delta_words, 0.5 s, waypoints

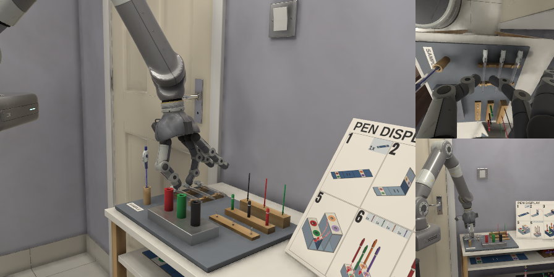R -58 288 935, 15 99 -5, 77 -9 63, 17, tips 0 -21 175, 30 122 159, 0 19 178, -30 122 159. Base. Camera 1118, 0 19 98, 100 -3 0

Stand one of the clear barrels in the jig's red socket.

R right 6 down 33 near 6 tipaway 0 open 1t500500500i500503497m500500500r500503497 B500500500
